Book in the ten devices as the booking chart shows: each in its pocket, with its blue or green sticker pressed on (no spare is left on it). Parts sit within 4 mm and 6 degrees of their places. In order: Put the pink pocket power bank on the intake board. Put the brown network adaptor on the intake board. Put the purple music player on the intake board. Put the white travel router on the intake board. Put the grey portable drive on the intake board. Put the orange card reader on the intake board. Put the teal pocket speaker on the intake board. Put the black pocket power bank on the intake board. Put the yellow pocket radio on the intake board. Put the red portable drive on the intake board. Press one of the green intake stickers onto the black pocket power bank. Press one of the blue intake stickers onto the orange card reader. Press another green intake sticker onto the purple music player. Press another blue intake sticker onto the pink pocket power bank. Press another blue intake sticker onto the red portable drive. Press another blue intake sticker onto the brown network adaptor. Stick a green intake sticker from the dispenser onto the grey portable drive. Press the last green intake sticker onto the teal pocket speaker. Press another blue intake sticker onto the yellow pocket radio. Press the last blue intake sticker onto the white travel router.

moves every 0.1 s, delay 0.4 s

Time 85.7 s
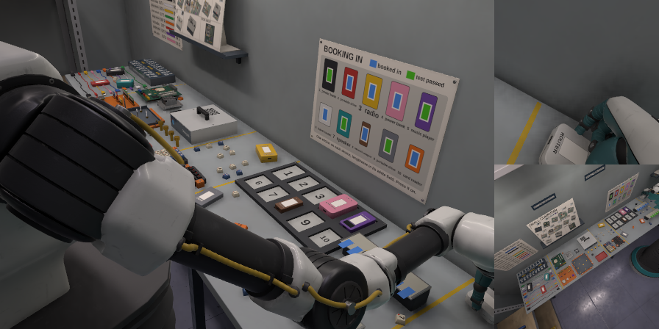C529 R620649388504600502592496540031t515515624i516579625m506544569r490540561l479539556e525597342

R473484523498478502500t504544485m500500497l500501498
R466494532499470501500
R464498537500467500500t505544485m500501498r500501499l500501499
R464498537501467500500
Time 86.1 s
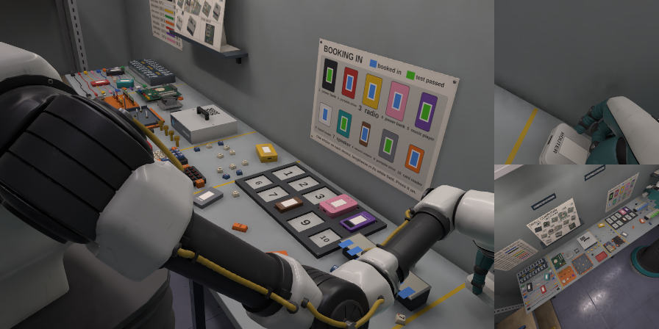C529 R616637387501600501590499543031t515516624i516579625m506544565r490540558l479540553e524599337

R464498538501467500500
R464497537500467500500r499502499
R464498537500467500500
R465498537500467501500
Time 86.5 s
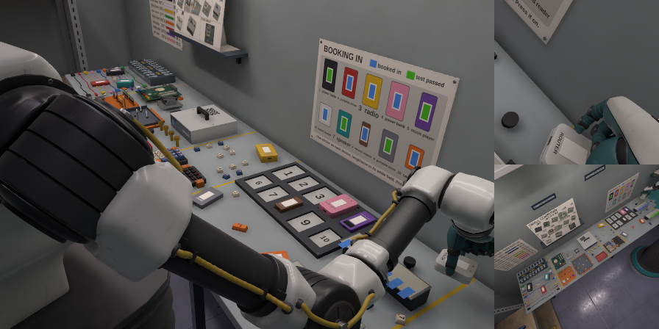C529 R603635400500600499566500575031t514516624i517579625m506545563r490541557l478541551e522601338

R465498537500467501500t507544484
R466497535500468500500
R469498531501472500500
R477497523501479500500
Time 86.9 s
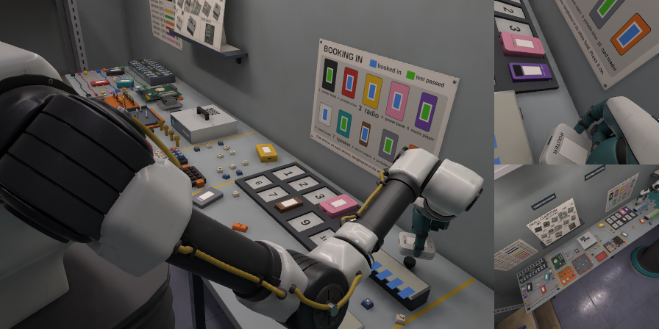C529 R589635414501600500527500596032t514516624i517579625m506545562r490543556l478541551e520601345

R488498512500489500500
hold
R499498499
hold
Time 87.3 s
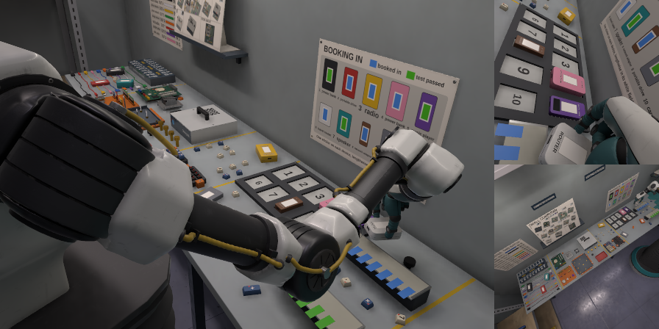C529 R576635428500600500486500599032t516516624i517579625m506545562r490543556l478541551e519596357

hold
B502506508
B505518523
B509532540
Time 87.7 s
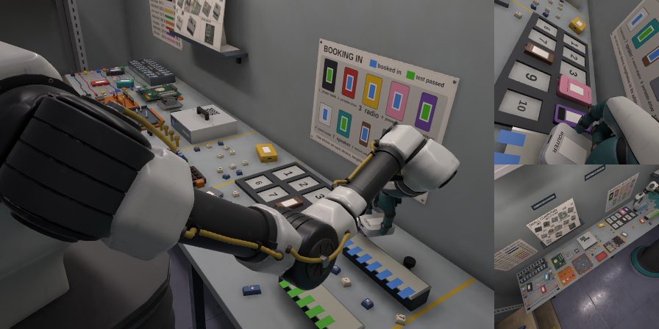C529 R575635429500600500480500598032t516516624i517580625m506545562r490543556l478541551e519594360

B512543553
B513550562
B513552565
B513550563
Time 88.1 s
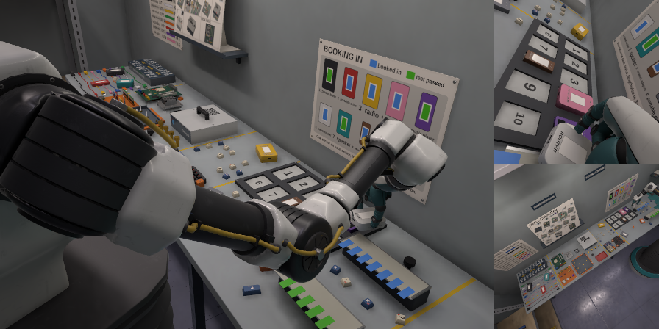C529 R569635439500600500476500597032t516516624i517580625m506545562r490543556l478541551e516594365

B512543555
B509533543
B505522528
hold
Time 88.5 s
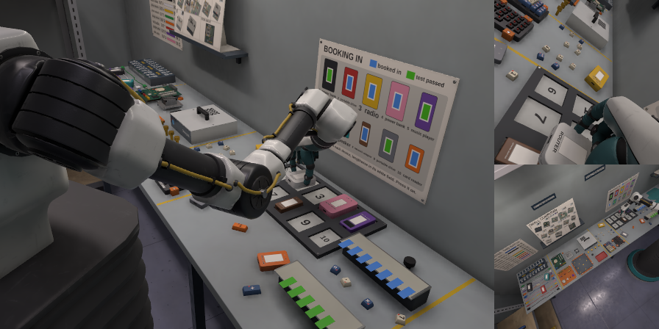C529 R533635483500600499458501591032t516516624i517580625m506545562r490543556l478541551e498594398

hold
R502499497
hold
hold
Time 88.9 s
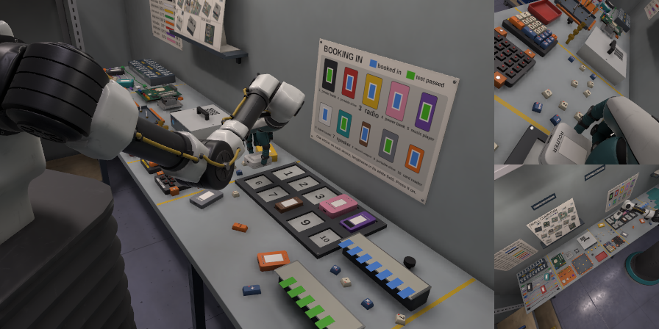C529 R509635504501600499448501585032t516516624i517580625m506545562r490543556l478541551e482594418

hold
hold
hold
hold
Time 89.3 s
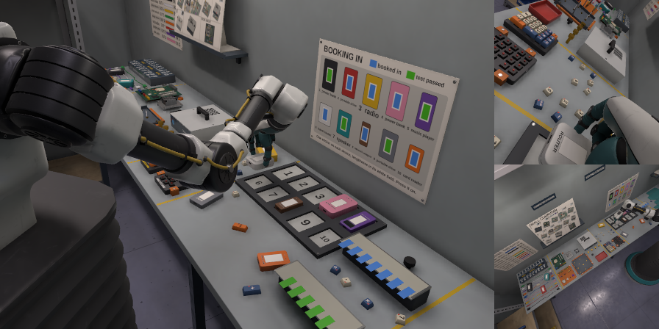C529 R512635502500600500448500586032t516516624i517580625m506545562r490543556l478541551e482594418

hold
hold
R500508498508500499500
R500518496514500498500
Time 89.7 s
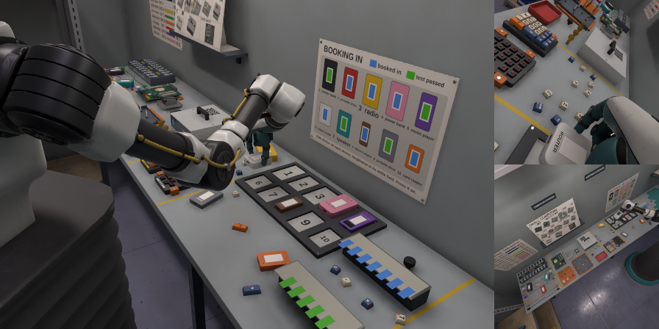C529 R510635503500600500448500585032t516516624i517580625m506545562r490543556l478541551e481594419

R501525494513500498500
R501522497508500499500t506544484
R500518499504500500500
R498512500
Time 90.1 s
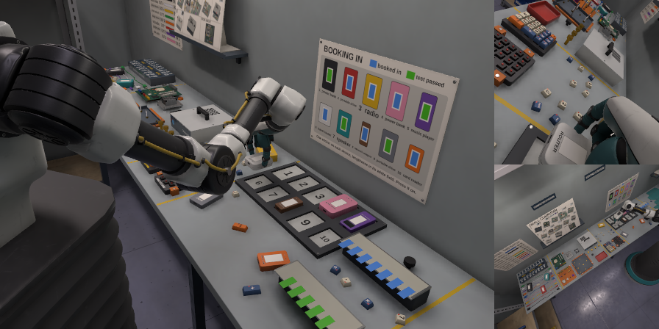C529 R511637503501600506448495585032t516516624i517580625m506545562r490543556l478541551e481595417

R498507500
R498505499
R499503498
R499501498
